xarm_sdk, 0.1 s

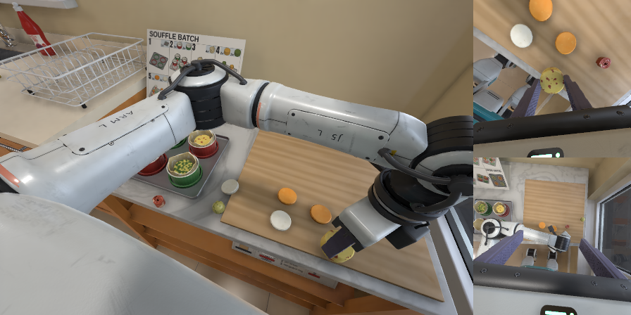R 348 -51 536, 34 0 -94, 0 -100 0, 128. L 337 -107 76, 0 0 -100, 78 -63 0, 53. Head 25 48. Camera 141 33 463, 61 28 -74, 42 -91 0
right.set_servo_cartesian([347.9, -50.8, 535.6, -179.9, -19.9, 0.0])
right.set_gripper_position(850)
left.set_servo_cartesian([336.5, -107.5, 76.3, 179.8, 0.0, 50.9])
left.set_gripper_position(351)
head.move(25.0, 48.0)

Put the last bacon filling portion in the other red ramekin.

right.set_servo_cartesian([347.8, -51.0, 535.6, -179.9, -19.9, -0.1])
left.set_servo_cartesian([337.2, -95.9, 113.1, 179.9, 0.0, 50.9])
left.set_gripper_position(340)
head.move(24.9, 48.0)
